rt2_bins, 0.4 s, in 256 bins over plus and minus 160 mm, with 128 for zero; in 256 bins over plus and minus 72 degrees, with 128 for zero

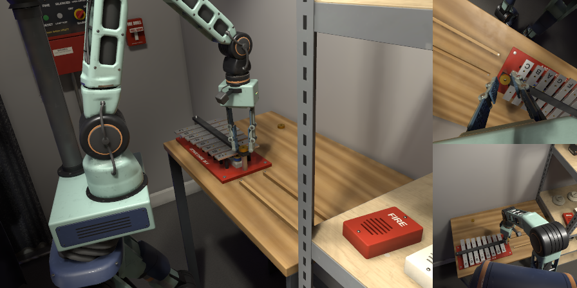R 385 95 98, 0 0 -100, -83 56 0, 36. Base. Camera 110 -840 577, 19 88 -44, 96 -25 -10

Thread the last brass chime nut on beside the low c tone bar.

0 146 148 145 128 128 137 189 128 128 128
